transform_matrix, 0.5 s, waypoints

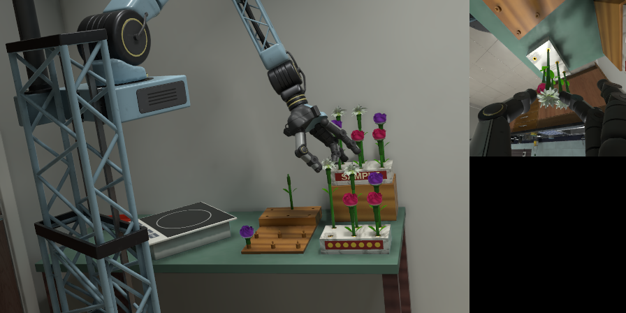R 565 -190 248, -3 -47 -88, 99 -11 2, 40, tips 0 -33 176, 30 99 174, 0 31 178, -30 101 173. Camera -715 -1321 666, 63 75 -21, 74 -66 -13
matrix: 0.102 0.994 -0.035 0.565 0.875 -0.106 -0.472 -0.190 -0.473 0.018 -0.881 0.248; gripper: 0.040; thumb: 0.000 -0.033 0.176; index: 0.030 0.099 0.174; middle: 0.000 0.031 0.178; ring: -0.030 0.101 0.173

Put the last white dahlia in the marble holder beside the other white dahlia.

matrix: 0.102 0.994 -0.034 0.564 0.876 -0.106 -0.471 -0.190 -0.472 0.018 -0.881 0.229; gripper: 0.026; thumb: 0.000 -0.028 0.174; index: 0.030 0.100 0.174; middle: 0.000 0.023 0.175; ring: -0.030 0.101 0.174
